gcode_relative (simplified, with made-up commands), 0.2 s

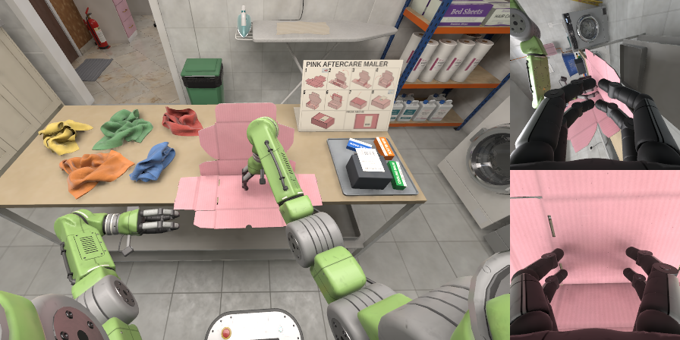R 566 -51 849, 0 0 -100, 3 100 0, 91, tips 19 -54 147, 18 54 147, -18 54 147, -18 -54 147. L 414 226 888, 14 -96 -26, 22 29 -93, 2, tips 18 12 144, 18 -6 145, -18 -8 144, -18 8 144. Base. Head -3 52. Camera 109 -3 1509, 62 -4 -78, -6 -100 0

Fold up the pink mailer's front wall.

T1 G91 G1 X0.0 Y0.0 Z0.0 A0.0 B0.0 C0.0 S91.5
T2 G91 G1 X0.0 Y0.0 Z0.0 A0.0 B0.0 C0.0 S0.0
T2 M100 (thumb) 0.0 -21.5 -11.9
T2 M100 (index) 0.0 28.6 -19.5
T2 M100 (middle) 0.0 28.1 -18.9
T2 M100 (ring) 0.0 -28.7 -18.9
